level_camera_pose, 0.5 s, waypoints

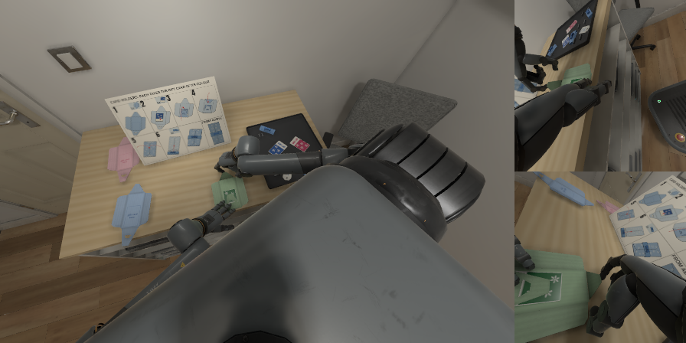R -115 720 362, 9 99 -6, -93 11 36, 34, tips 17 12 111, 27 80 113, 6 44 75, -13 40 66. L -169 744 125, -20 97 -13, -54 -22 -81, 47, tips 71 -87 87, 34 -146 93, 6 -156 98, -22 -148 92. Base. Camera 1616, 0 89 45, 100 0 0
R471680340509599494407511536034t500500500i500500500m500500500r500500500 L458686281480597487446478419047t500500500i500500500m500500500r500500500 B500500500

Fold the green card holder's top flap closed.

R473682331489599486436504577034t500500501i500500499m500501500 L457687281479596484446475419045i500500501m500504506r500500501
